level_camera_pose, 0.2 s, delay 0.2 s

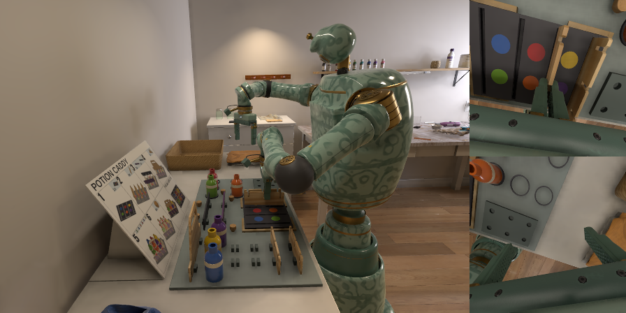R 40 291 1185, 0 100 0, -58 0 81, 110. L 107 429 882, -4 100 0, 0 0 100, 4. Base. Camera 496, -1 30 95, 100 3 0
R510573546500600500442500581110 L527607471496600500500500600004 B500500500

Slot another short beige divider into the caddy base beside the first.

L527609471496600500500500600000
